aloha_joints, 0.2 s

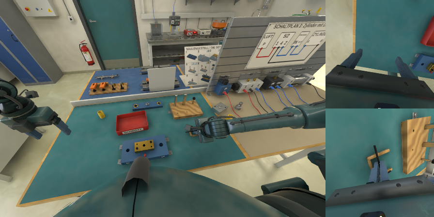R joints 82 63 -120 129 26 -59 -1, 405 -246 19, 52 1 -85, 85 1 52, 4. L joints 110 74 -115 109 -86 83 34, 410 369 151, 0 0 -100, 0 -100 0, 95. Torso joints 431. Base. Head -10 45. Camera 109 -14 520, 70 -12 -71, -17 -99 0
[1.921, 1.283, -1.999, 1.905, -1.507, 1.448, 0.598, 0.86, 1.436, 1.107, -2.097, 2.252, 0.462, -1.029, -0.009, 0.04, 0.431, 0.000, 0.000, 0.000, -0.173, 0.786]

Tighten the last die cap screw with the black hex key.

[1.921, 1.282, -1.999, 1.905, -1.506, 1.449, 0.598, 0.86, 1.431, 1.106, -2.099, 2.248, 0.456, -1.025, -0.007, 0.13, 0.431, 0.000, 0.000, 0.000, -0.172, 0.785]
